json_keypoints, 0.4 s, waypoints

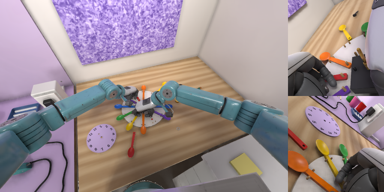R 458 -57 11, 0 3 -100, 21 98 3, 10, tips 18 30 107, 18 65 108, 6 43 74. L 560 -19 10, -7 -13 -99, -81 58 -2, 10, tips 18 -29 106, 18 -65 108, 7 -44 74. Base. Head -9 51. Camera 136 -12 579, 62 -10 -78, -15 -99 0
{"right": {"points": [457.8, -60.4, 130.6, 455.0, -71.0, 10.2, 461.2, -42.1, 11.2], "thumb": [17.9, 29.6, 106.6], "index": [17.9, 64.9, 107.6], "middle": [6.3, 43.4, 74.0]}, "left": {"points": [568.4, -3.6, 128.5, 548.2, -10.0, 9.4, 572.6, -27.6, 10.0], "thumb": [17.6, -29.4, 106.0], "index": [17.7, -65.1, 107.8], "middle": [6.5, -43.7, 73.8]}, "base": [0.0, 0.0, 0.000], "head": [-0.155, 0.889]}

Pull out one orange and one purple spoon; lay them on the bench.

{"right": {"points": [457.6, -60.6, 123.6, 454.9, -71.4, 3.2, 461.3, -41.7, 4.2], "index": [18.6, 64.5, 107.4], "middle": [6.3, 43.3, 73.9]}, "left": {"points": [566.8, -4.4, 121.5, 547.0, -10.7, 2.3, 571.7, -28.7, 3.1], "middle": [6.5, -43.9, 73.5]}, "base": [0.1, 0.1, 0.001]}
